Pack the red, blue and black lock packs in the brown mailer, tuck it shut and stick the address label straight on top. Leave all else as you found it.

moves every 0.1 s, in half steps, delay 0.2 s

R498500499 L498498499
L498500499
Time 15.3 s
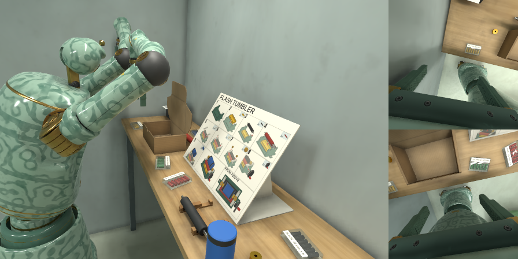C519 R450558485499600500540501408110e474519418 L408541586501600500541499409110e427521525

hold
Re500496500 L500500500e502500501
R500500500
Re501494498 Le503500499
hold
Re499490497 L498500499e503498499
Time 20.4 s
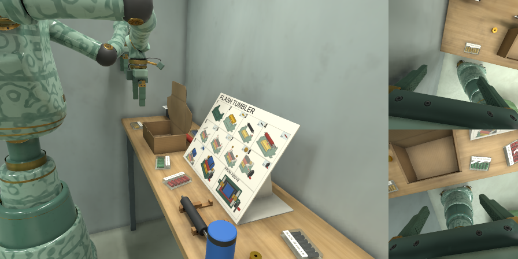C519 R450558485499600501540501408110e463480417 L408541586501600500541499409110e407517520

hold
R500498496509526522500 L515490501523518516500e484528478
R500498491518554545500 L528484503545536536500e469556464
R505500485522566554500 L526484506547540553500e464560478
R508498488522566554500 L514486516544538565496
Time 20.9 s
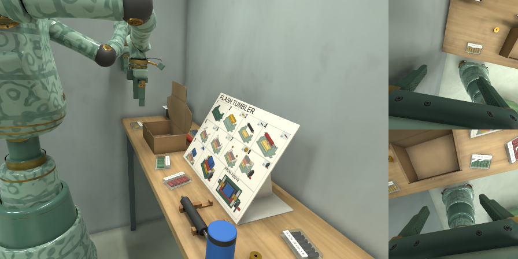C519 R450558485488599506526509404110e464485409 L410539587492599512532514406110e404523517

R510494494519564555500 L505484525540536572500
R512492495519564555500 L503480526539534573500
R516492490518564554500 L505474521538532571500
R517492488517558551500 L509472513536530567500
R513494493512536530500 L507482508521520542500
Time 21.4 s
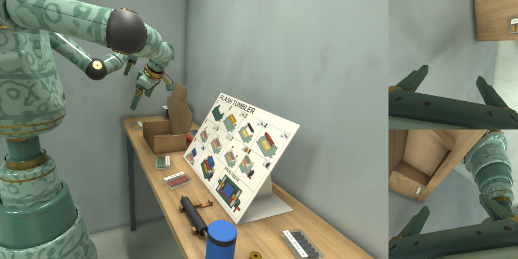C519 R453557482455579542456522413110e461502387 L414534592448564556476552418106e395535517

hold
hold
R497500501500500500500
hold
hold
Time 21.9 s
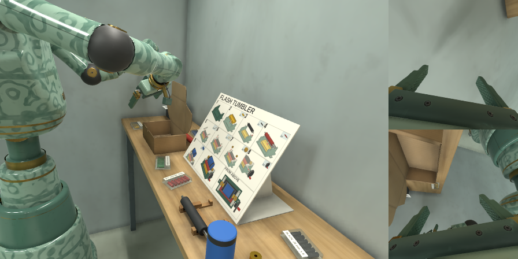C519 R456556481453567557434517426110e458506382 L415531594442542570453553429106e392538518

L498498499500500500500
R497498501
hold
R497498501
hold
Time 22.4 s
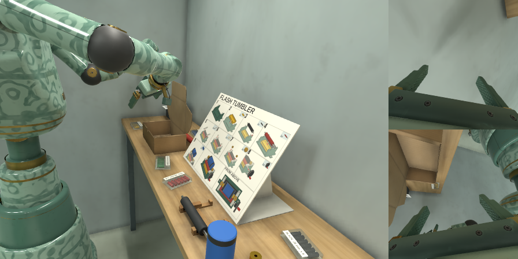C519 R455556481453567558434517427110e458506381 L415531594442542570453553429106e392538518

R498498499
hold
R504496496504514513500 L498492499502506519497
R513488491511538537500 L495480497504516554497
R525484486513556554500 L497474496506520577500
R531486482515562559500 L502474496507520584500
R535490484515562559500 L506474501507518584500
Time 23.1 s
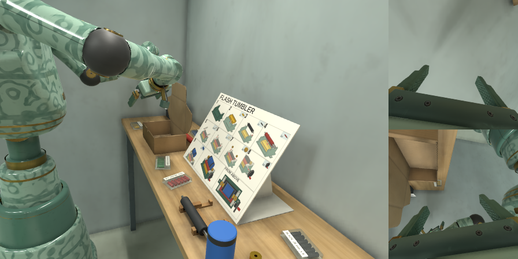C519 R457555480454555569419506441110e454511374 L415528593438524575436539434103e390540516

R538492483515562559500 L513476505507516584500
R541492480514562556497 L521480504506514586497
R546494476514564556500 L526482502508512587500
R549498473512566556500 L530484499509510585500
R551502470512566556500 L534488499509508585500
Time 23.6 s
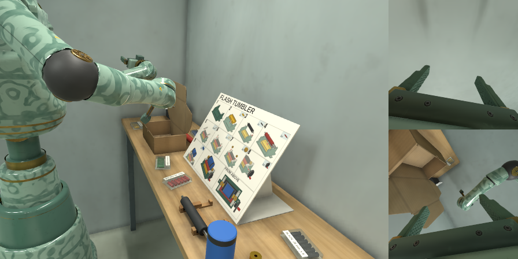C519 R468552474482525595409460493107e442520360 L419522594452473583419478446100e379548516

R553504466513566554500 L538494499509506585496
R551504461512566556500 L541500498508506587500
R550506454512564556500 L544504497508504587500
R548506450514564556500 L545506496510504586500
R543506446515564555500 L547510495511506584497
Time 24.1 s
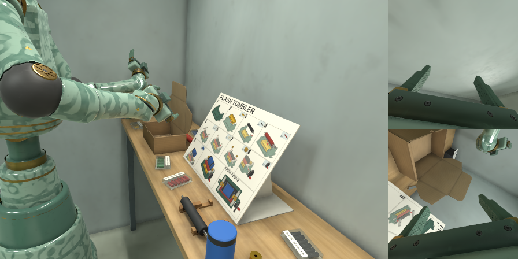C519 R483554464532518593452418533107e430525351 L430520593494443582459427446096e366555517

R540506439517564556500 L547514495514506583500
R535508435519566555500 L546518494516508580500
R531508430520566553500e463532502 L543520495517510573500
R525506423521566551500e464530504 L538522492519512568496
R518506420522568549500e470526505 L534522490520514566500
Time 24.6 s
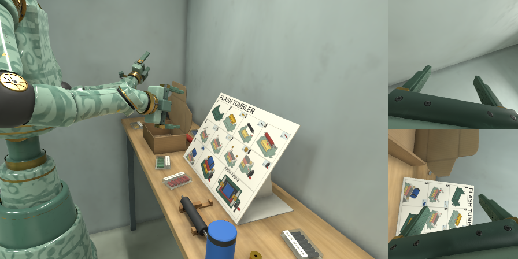C519 R494557447568534565521406527107e421530349 L443524591543447574518425436093e355559517

R513504417525568548500 L530524488520518562500
R508504412526568547500 L527528487521520560500
R502504411527568545500 L523528485520522557497
R496504411528568546500 L522530482519524555500
R491504408529568544500 L518532482518524554500
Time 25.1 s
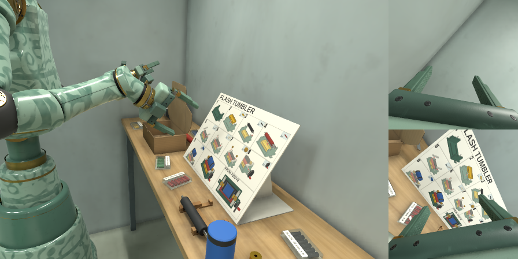C519 R498559424576559527565427477107e415535350 L452531588578472556544461419086e350560516

R485502410529568544500 L513530484513522554500
R481500410532568543500 L507530481508522551497
R477500412534568544500 L504530479504522549500
R473498419532564543500 L499530479502522550500e512492533
R473496428533558541500 L495528479502522550500e515490541
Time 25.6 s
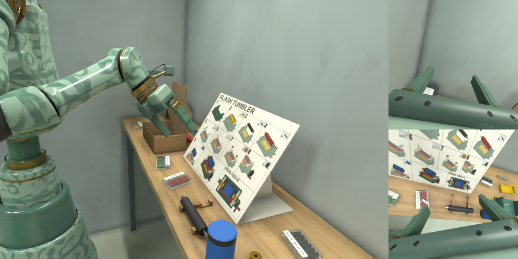C519 R494559401558581507557466425107e412536350 L456539584592505538538491408083e350559520

R481494448525542531500 L488528476500526549500e510488552
R491496478511520514500 L479528471497530550500
L472526466496536547500
L465526462495546545500
R500498500500500500500 L460520460495552540500
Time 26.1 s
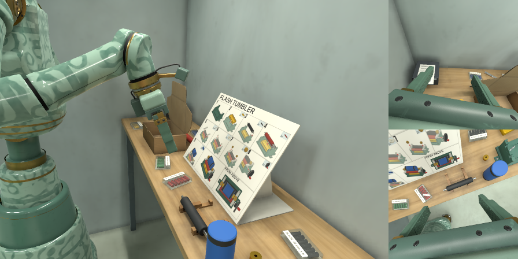C519 R488559386533594508524500403107e412531345 L453547577586548517517505402083e353556532

L457514460495552533500
L467508472495540522500e496476547
L484504487497520510500
hold
hold
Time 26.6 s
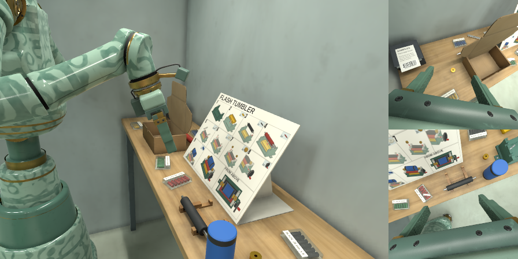C519 R488559386533594508524500403107e413530345 L444552568566574484474502403083e351549550

hold
B501500500
B504499500
B509498500
L503500499 B513496500
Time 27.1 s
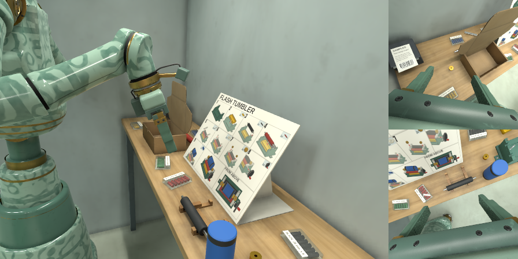C519 R489558386533594508524499403107e413530345 L444552568564574482472501404083e352549551

B517495499
B521495499
B524494499
B526493500
B528492500
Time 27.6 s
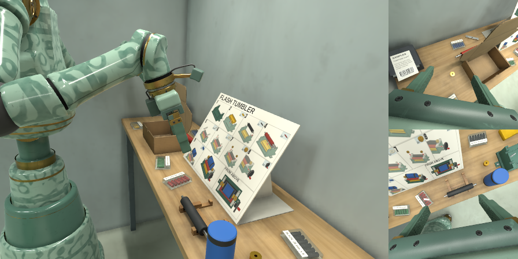C519 R499559387533594508524499403107e423530346 L454552569564574481472501404083e362549552

B530492499
B531492499
B532492499
B531492499
R500500500 B529492499
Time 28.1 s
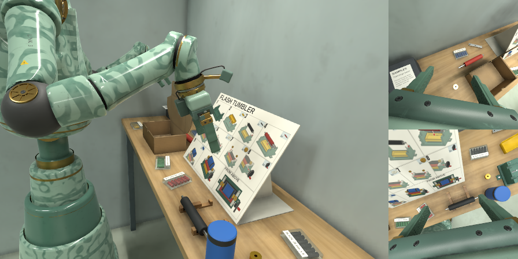C519 R516559390533594508523500403107e440530349 L472552572564574481471501404083e380549555

B527492499
B525493500
B522494500
B519495499
B515496499
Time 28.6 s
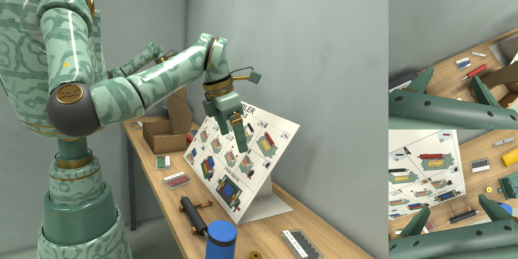C519 R531559392533594507523500403107e455530351 L487553574564574481471500404083e395549557

B511498500
B507499500
hold
hold
hold
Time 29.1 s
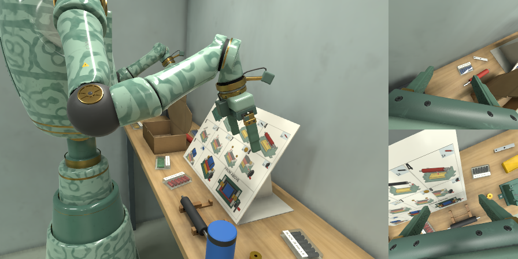C519 R537559392533594507523499403107e460530352 L493553574564574481471500404083e400549558

hold
hold
R505510460 L513538479508524506500
R510520418 L522576457516548513500
R518524402e473512500 L526588448520554514500e543496486
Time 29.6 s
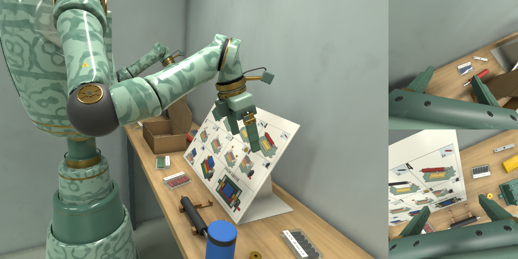C519 R537559389533594507523499403107e458531351 L494556573561576478464502407083e401548558

R525520403e487510504 L528588449521554515500e550496481
R533518407498502499500e504502504 L524586452522552518500e554492482
R544518413e522496505 L522584453524552519500e556486481
R556522421498502499500e538492510 L523578454524552519500e563482478
R564532431e552492517 L527574455525550522500
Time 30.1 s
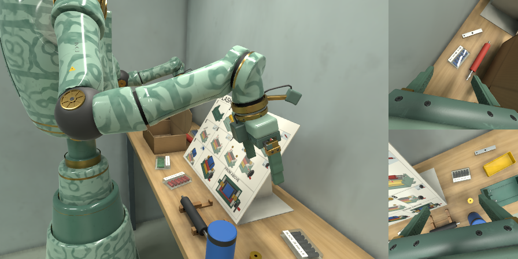C519 R543565366533594508523500403107e455532351 L501578561536588470425508434083e412547555

R568546454498504499500e560498528 L531560464522542522500
R568558481 L534542477519534521500
R560570510 L521522490512520513500
R549576531499502497500
R538576544499504497500
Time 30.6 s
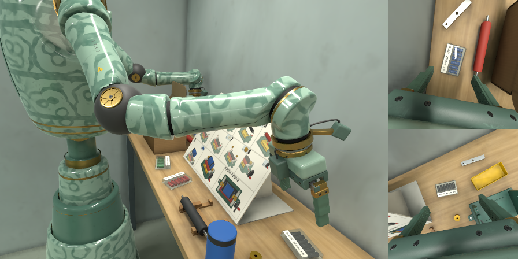C519 R561578354533594507521500402107e469531357 L510594551506598479405500470083e433538548

R530572547
R520546532
L500500500
hold
hold
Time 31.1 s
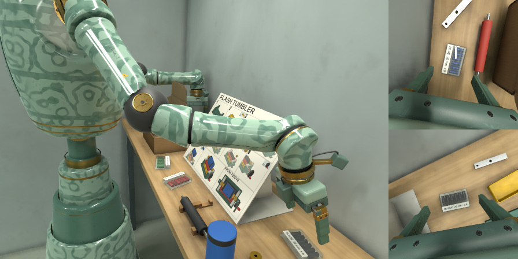C519 R569595363533594506519500402107e479534370 L510595551506598480405500470083e435537547

hold
hold
hold
R502500501
hold
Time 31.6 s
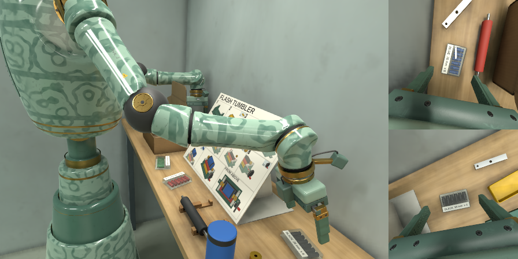C519 R569595363534594506519500402107e479534370 L510595551506598480405500470083e435537547

hold
hold
R498524499 L500526496501502498492
R500548500502502501495 L503550490501502498489
R501556503 L505554489500502500500
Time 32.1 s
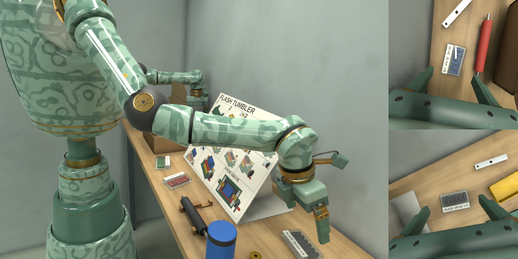C519 R569596363534594506519500402107e479534370 L510595551506598480404500470083e435537547

R500550500500500500490 L505548491500502500490
R498542499 L500542491
R498532499 L500534496
R500518500 L499520497
hold
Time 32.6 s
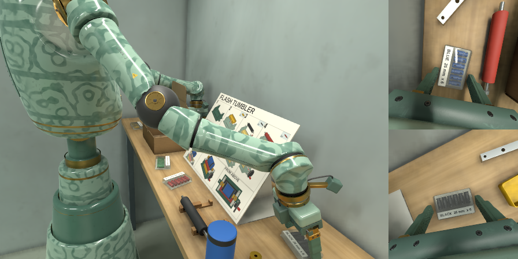C519 R569610364533594507519501402092e485533376 L511609549506598480404500472060e440533543

hold
hold
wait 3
R504500502
hold
hold
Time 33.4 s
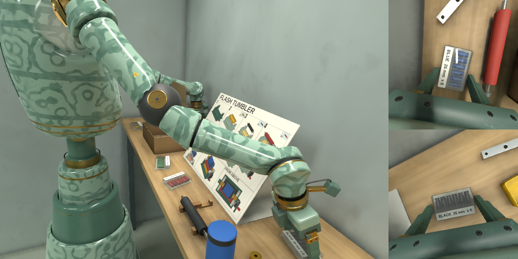C519 R569611363534594507519500402092e485533377 L511610549507598480404501472061e440534543

hold
R502500501500500500496 L498510499499500502496
hold
R502500501500500500496 L498510499499500502496
L496510498499500502496
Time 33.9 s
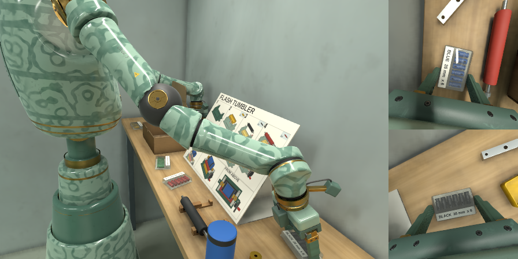C519 R569611364534594507519500402088e485533377 L511610549507598480404501472057e440534543

R502500501500500500496
hold
R502482501 L495496497
R500452500 L495468497498500504500
R488426496499500502500 L494440504497494501500
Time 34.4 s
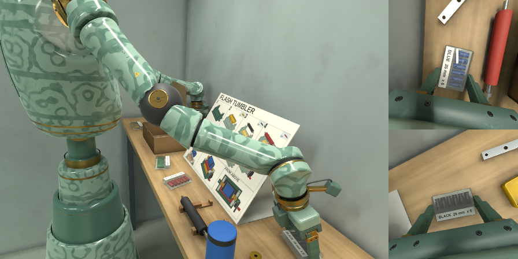C519 R569610364534594507519500402086e484534376 L511609549506598481404501472055e440534543

R470418489499500506500 L485432512498484499500
R453418483499500511500 L473438527498472499500
R437420479498500513500 L468444537498460499500
R426424483499498515500 L463448542496454498500
R420430493498498517500 L458450544496454498500
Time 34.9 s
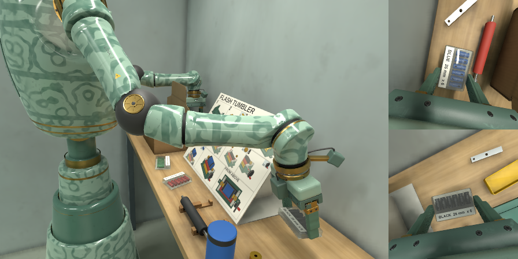C519 R562590361529596505518500402085e476535367 L507595553510598481410501457055e431540547

R420444516498496517500 L455452545499454497500
R422460539498492517500 L454452546499454497500
R421472559498490517500e465492476 L450454546496454498500
R420480574498490517500e472492479 L443460545496454498500
R422488584497490514500e480488481 L438464543499454497500
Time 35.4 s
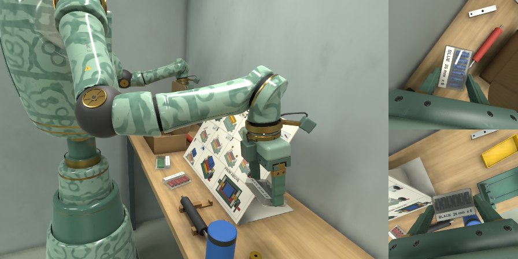C519 R541575364516599503523500403085e462532354 L495581564521597486437502423055e417546553

R427494591498490513500e492486485 L434468538499454497500
R433498596501492512500e502490492 L429474534497454496500
R443504599501494507500e508498502 L426482527496452498500
R450508603501496503500e513508513 L422492517498452499500
R453510606504496502500e520516523 L419504504499454497500
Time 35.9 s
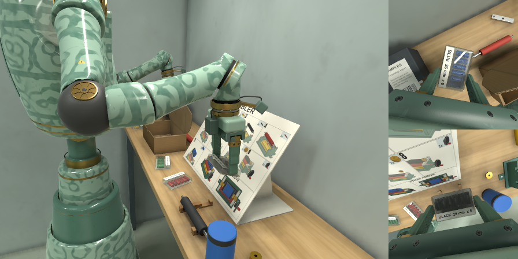C519 R520572391505600501531499405085e458529350 L475573575530595496480502402055e396551556

R453510606504496502500e527524531 L424516486499454497500
R456510605502496501500e530530542 L432524470499454497500
R458510606502496501500e530532551 L443530458499454497500
R456508605502496501500e531534558 L454534445498454499500
R456508605502496501500e529536566 L468528452498464499500
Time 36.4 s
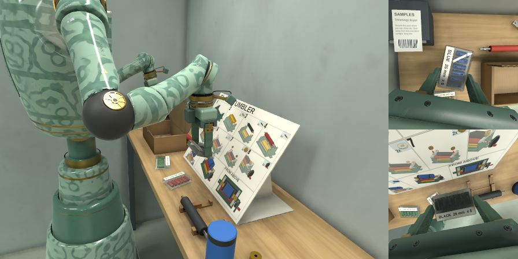C519 R508575420505600501535499406085e466536360 L456577570533594509524500403055e376556543

R457510604502496501500e528536573 L487512478
R458510606502496501500e526532578
R457510608502496501500e535518576
R457508604504496497500e532514579
R458510602504496496500e510526586 L498500499
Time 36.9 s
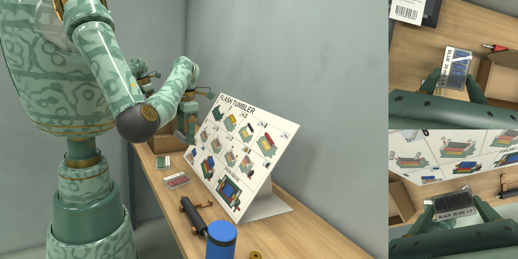C519 R495578449504600501538499408085e475544381 L452581563531594513539499408055e371558534

R458512604506498492500e490532591
R458514606506500488500e476532591
R458514604508500484500e468528589
R460514605508500484500
R461514604508502484500
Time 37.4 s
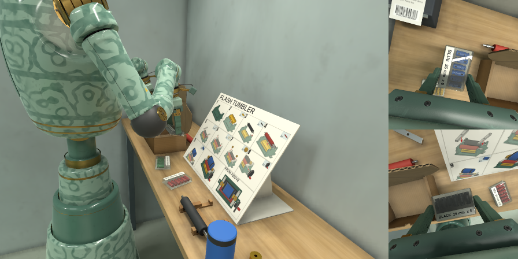C519 R483582478514599506540500408085e472551406 L452581563531594513539499408055e371558534

R460514605510502485500
R458516604510500485500
R458516604508500484500
R468510580508500488500
R486504538
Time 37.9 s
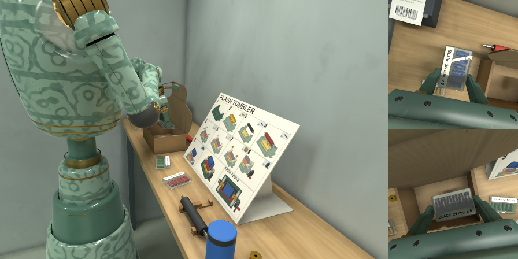C519 R472586507529595512539499408085e465551430 L452581563531594513539499408055e371558534

hold
hold
hold
hold
hold
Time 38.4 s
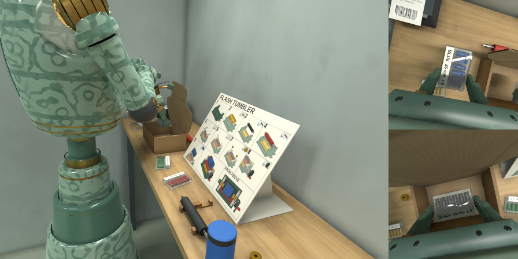C519 R470586512531594514539501408085e464550434 L452581563532594513539499408055e371558534

R496500498
hold
R498500499
hold
hold
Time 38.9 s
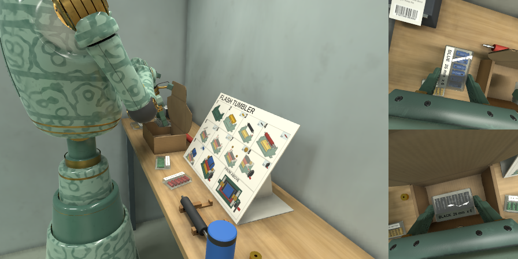C519 R470587512531594514539501408085e463551434 L452581563532594513539499408055e371558534

R500528500
R500558500
R501568498
R501566498500498500500
R500556500
R500544500
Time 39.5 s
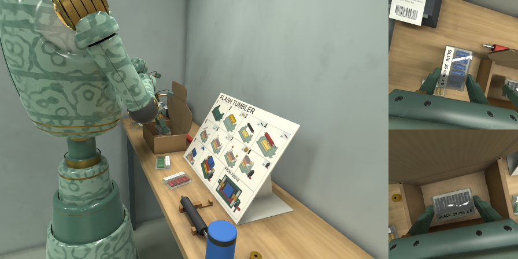C519 R470599511531594514539500408085e465551432 L452581563532594513539499408055e371558534

R502536501
R502530501e505496503
R502516501
hold
hold
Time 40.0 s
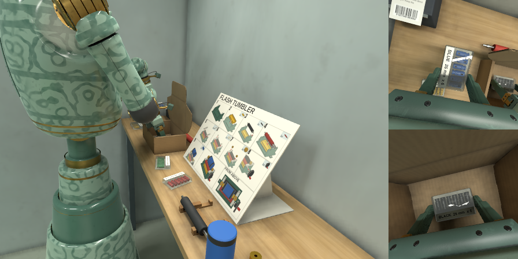C519 R471610512532594514540500408086e465550433 L452581563532594513539499408055e371558534

R500502500502500501519
hold
hold
hold
R497474496 L493496492491506500500
